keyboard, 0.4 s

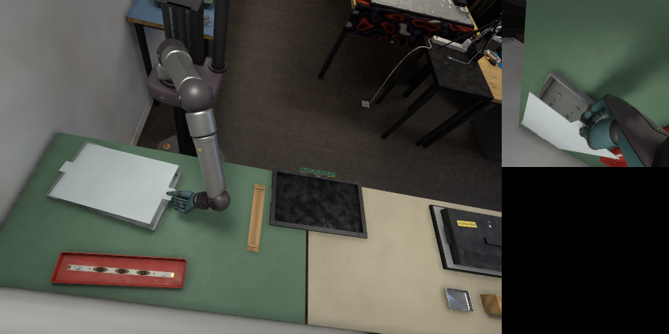R -157 967 366, -97 8 24, 8 100 -1, 0, tips 14 44 122, 23 54 124, 5 54 124, -10 43 56, -22 42 51. Base. Camera 1922, 15 87 46, 99 -16 0

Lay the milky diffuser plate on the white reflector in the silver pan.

> a1 f24 w1 k2 e1 l6
